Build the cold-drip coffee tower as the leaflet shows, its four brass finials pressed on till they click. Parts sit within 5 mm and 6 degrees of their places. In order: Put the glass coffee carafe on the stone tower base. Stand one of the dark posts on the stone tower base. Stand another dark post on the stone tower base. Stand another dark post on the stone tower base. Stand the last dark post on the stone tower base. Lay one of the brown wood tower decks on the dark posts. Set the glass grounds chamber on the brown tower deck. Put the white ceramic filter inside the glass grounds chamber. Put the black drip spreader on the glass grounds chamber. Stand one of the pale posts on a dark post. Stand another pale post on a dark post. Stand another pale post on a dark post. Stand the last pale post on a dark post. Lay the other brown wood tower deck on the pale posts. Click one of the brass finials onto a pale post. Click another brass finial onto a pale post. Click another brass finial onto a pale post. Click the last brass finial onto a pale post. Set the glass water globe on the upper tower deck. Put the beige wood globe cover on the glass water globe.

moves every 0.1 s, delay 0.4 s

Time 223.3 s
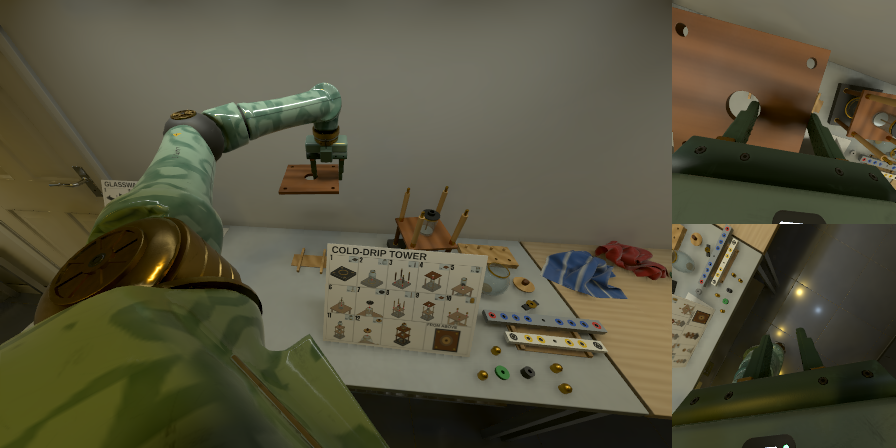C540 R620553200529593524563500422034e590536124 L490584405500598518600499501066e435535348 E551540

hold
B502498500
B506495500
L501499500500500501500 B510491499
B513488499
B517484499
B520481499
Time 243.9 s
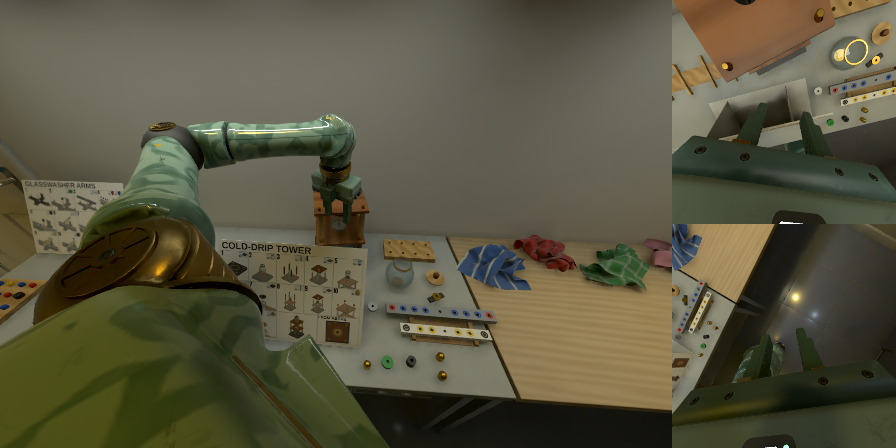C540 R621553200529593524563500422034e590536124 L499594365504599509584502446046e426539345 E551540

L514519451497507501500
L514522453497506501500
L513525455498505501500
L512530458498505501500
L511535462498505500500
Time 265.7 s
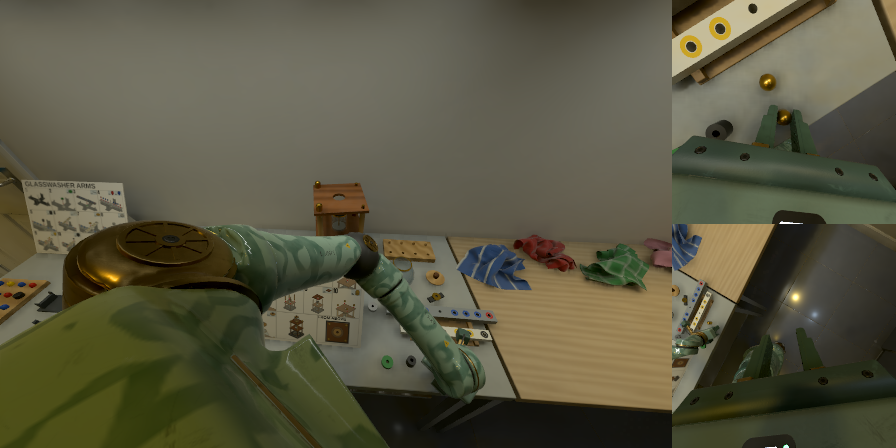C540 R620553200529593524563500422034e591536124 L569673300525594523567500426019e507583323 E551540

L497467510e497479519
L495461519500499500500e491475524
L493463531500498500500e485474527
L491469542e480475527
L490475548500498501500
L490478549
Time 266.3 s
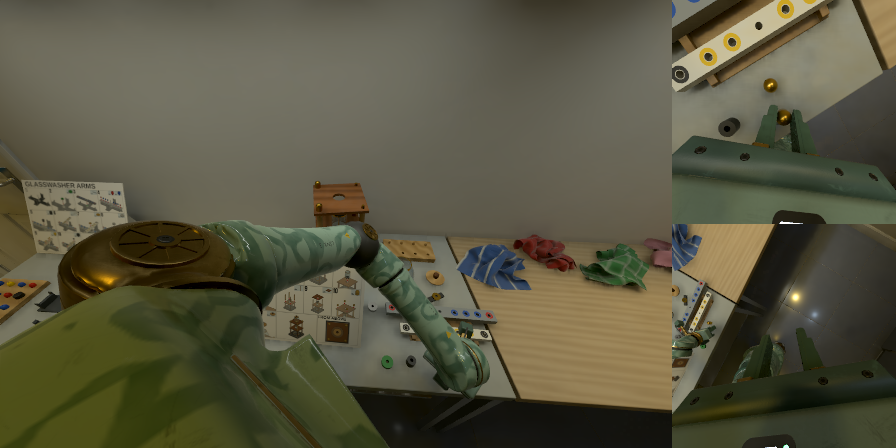C540 R620553200529593524563500422034e590536124 L569665301525594523567500426019e506577328 E551540

L490479549500498500500
L490478549500497500500
L489479549500497500500
L490479549500498500500
L490478549501498500500e478481511
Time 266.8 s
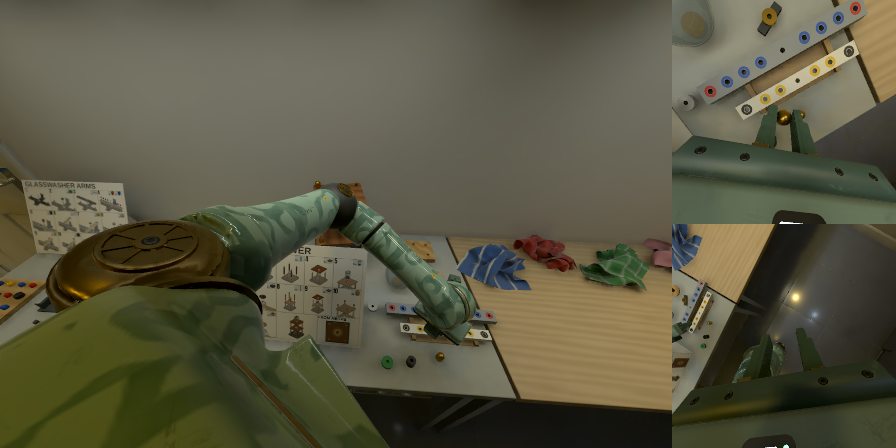C540 R621553200529593524563500422034e590536124 L564649323524594524570500428019e495564341 E551540

L489478549501498500500
L488478549500498500500
L488477548500497500500
L487476547501497500500
L485475546501497500500
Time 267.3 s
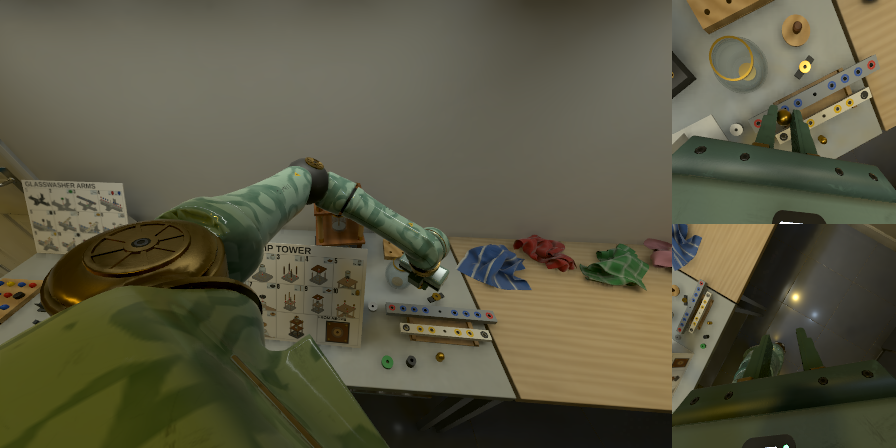C540 R620553200529593524563500422034e590536124 L558637349524594525573500431019e481555349 E551540

L483474545
L481473544500497500500
L479472542500497500500
L478471541500497500500
L476471539500497500500e488487501
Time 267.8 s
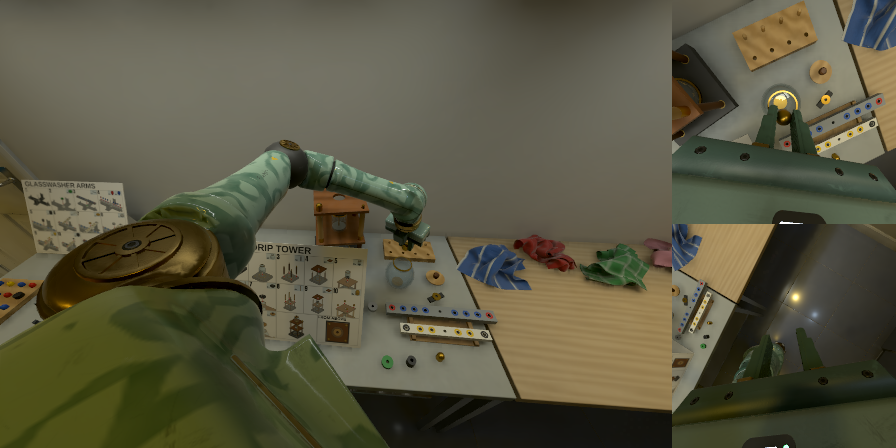C540 R620553200529593524563500422034e590536124 L550624375523594526576500435019e471549352 E551540

L475470538501497501500
L473469536501497501500
L472468534500497500500
L471468533500497500500
L472468533501496500500
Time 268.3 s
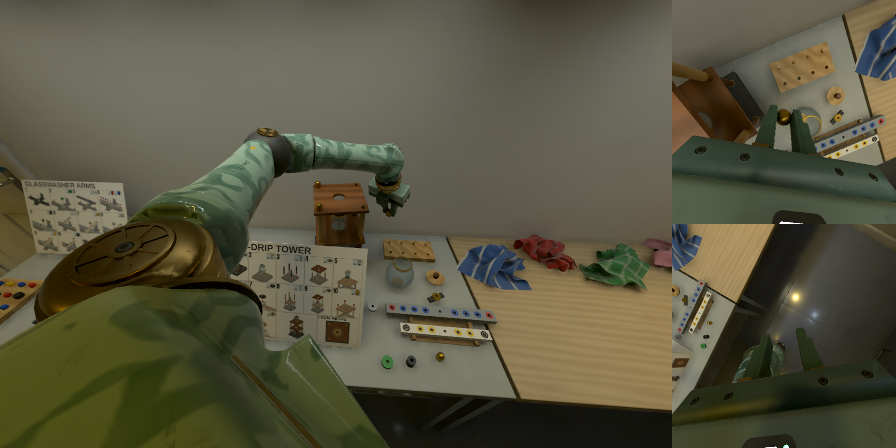C540 R620553200529593524563500422034e590536124 L538609398522594527579499439019e463543353 E551540

L474471531501496500500
L477476527
L482490521500498500500
L488504514
L494514507
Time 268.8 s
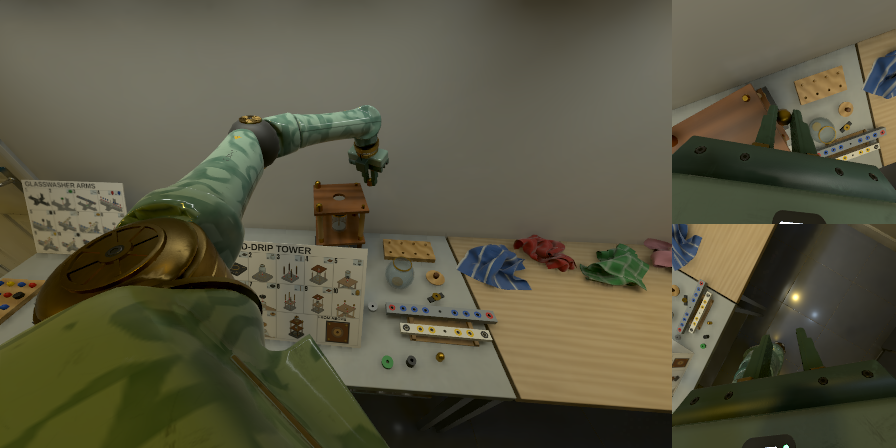C540 R620553200529593524563500422034e591536124 L523592417520594528582500443019e459538353 E551540

L498516503
L499510500
L500503499
hold
hold
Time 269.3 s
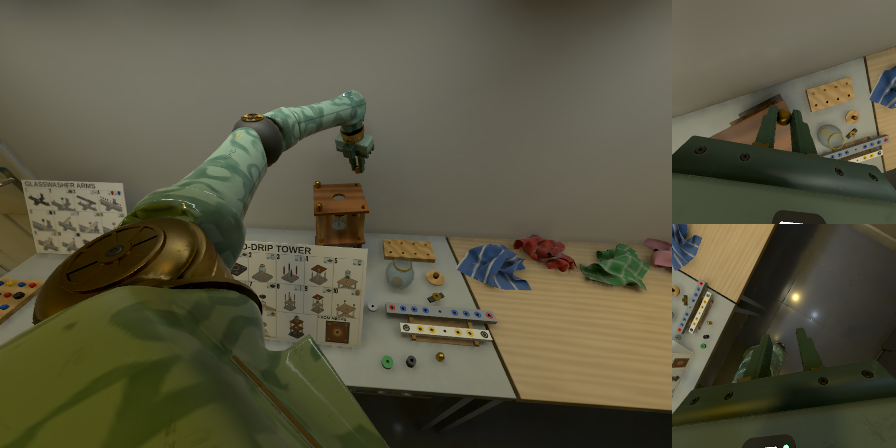C540 R620553200529593524563500422034e590536124 L514589426519594528584499446019e460538353 E551540

hold
L499507498
L499514496
L498515497
L499512499
L500510500
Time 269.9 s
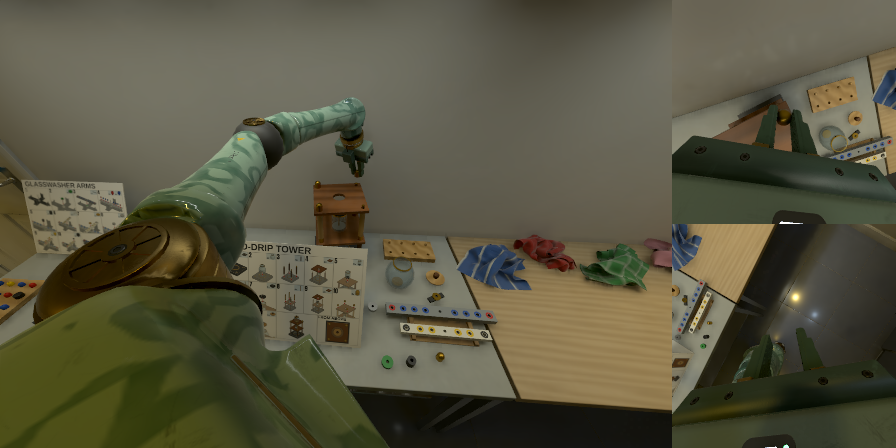C540 R620553200529593524563500422034e590536124 L514592426519594529584500446019e460539353 E551540

L500509499
L499505500
L499502500
hold
hold
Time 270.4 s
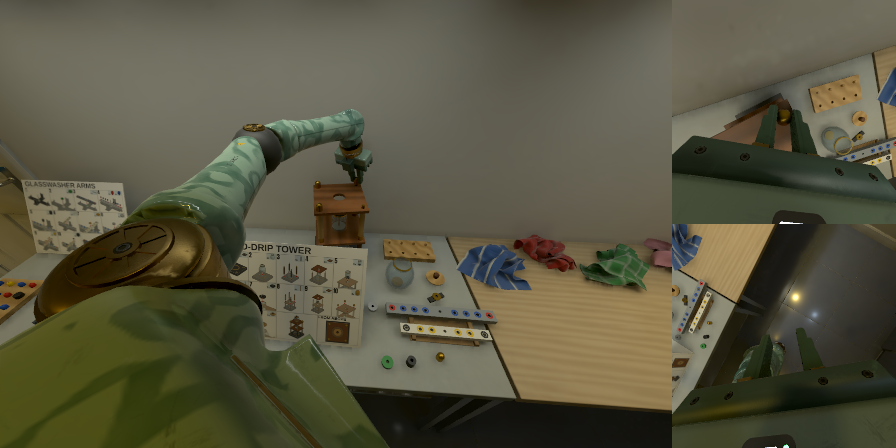C540 R620553200529593524563500422034e591536124 L514599426519594529584500446019e459542353 E551540

L500504500
L500507501
L500509501
L500511501
hold
hold
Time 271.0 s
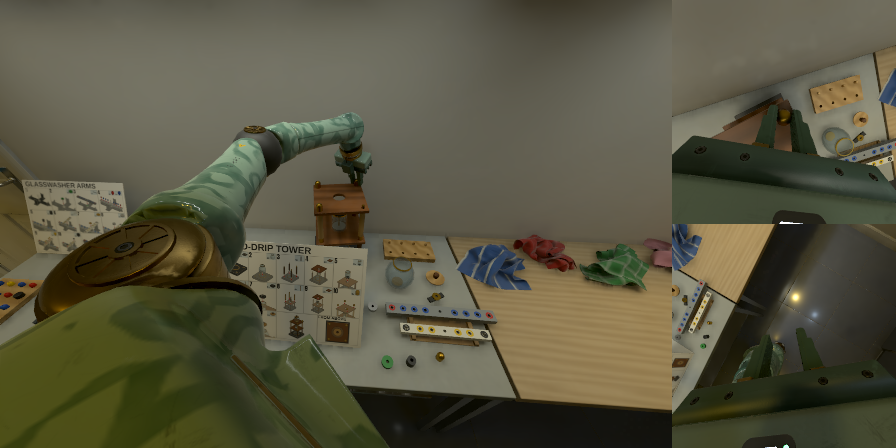C540 R620553200529592524563500422034e591536124 L514600426519594529584500446019e459543353 E551540

L499506500e502497501
L499502500
L499499500
L499497500
hold
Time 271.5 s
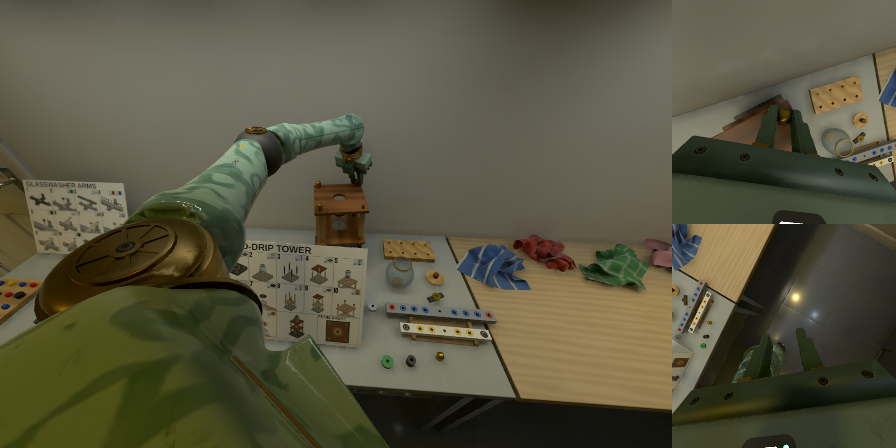C540 R621553200529592524563500422034e591536125 L514601426519594530584500446019e460543354 E551540

L500497499
hold
hold
L500499499
L500500499
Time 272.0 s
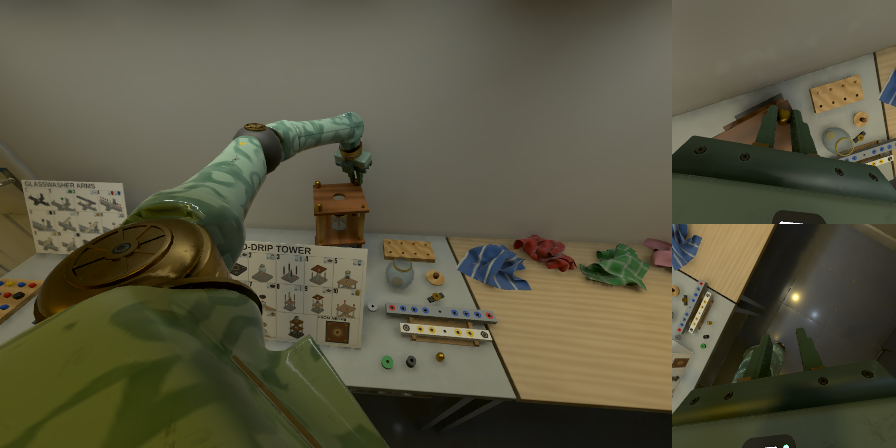C540 R620553200529593524563500422034e590536124 L514600426519594529584499446019e459542353 E551540

hold
L500500500500500500517
hold
hold
hold
L499498499
